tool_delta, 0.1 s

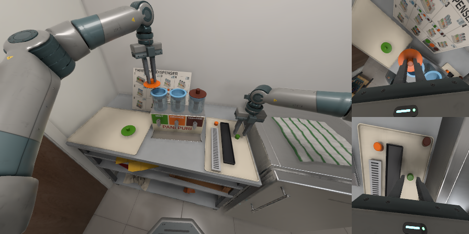R 374 532 446, 0 100 0, 98 0 -20, 41. L -127 269 581, 0 100 0, 81 0 59, 21. Base. Head 2 42. Camera 582, 0 67 74, 100 0 0

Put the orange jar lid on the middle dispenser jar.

R500500500 L445541501500500502496 B500500500
